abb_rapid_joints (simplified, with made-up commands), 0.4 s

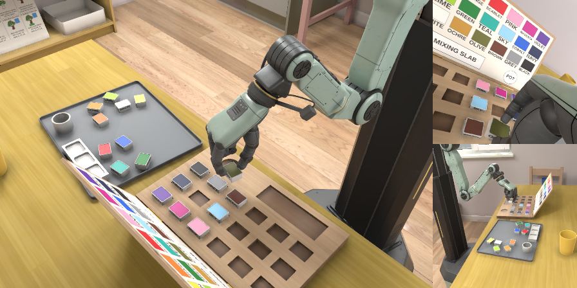R joints -6 4 132 -7 -99 7, 534 42 962, 0 -1 -100, 100 -9 0, 13, tips 20 33 148, 20 78 150, 8 53 78, -14 51 69. Torso joints 662. Base. Camera 865 564 1607, -36 -64 -68, -87 49 0
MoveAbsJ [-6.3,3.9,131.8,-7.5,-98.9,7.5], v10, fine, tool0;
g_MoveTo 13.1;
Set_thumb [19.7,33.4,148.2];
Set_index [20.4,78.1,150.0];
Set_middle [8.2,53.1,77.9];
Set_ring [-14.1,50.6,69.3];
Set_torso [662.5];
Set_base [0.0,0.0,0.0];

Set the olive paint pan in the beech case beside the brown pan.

MoveAbsJ [-14.7,2.8,128.5,-3.4,-94.5,4.4], v300, fine, tool0;
g_MoveTo 0.0;
Set_thumb [20.2,38.2,147.2];
Set_index [21.2,72.8,148.7];
Set_middle [8.1,53.2,78.1];
Set_ring [-13.6,50.2,69.5];
